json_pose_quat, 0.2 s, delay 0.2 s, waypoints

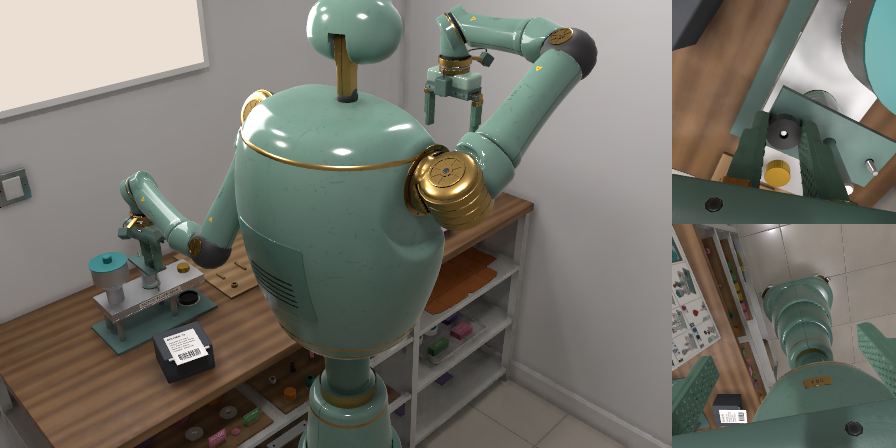R 347 26 582, 0 0 -100, 0 -100 0, 110. L -135 581 199, 0 0 -100, -24 97 0, 25. Base. Camera -766 -837 1113, 58 65 -48, 74 -68 -3
{"right": {"position": [0.347, 0.026, 0.582], "rotation": [0.000, -1.000, 0.000, 0.001], "gripper": 0.110}, "left": {"position": [-0.135, 0.581, 0.199], "rotation": [0.002, -0.119, 0.993, 0.000], "gripper": 0.025}, "base": [0.000, 0.000, 0.000]}

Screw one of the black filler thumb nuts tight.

{"left": {"rotation": [0.002, 0.269, 0.963, 0.000], "gripper": 0.017}, "base": [-0.001, 0.000, 0.000]}
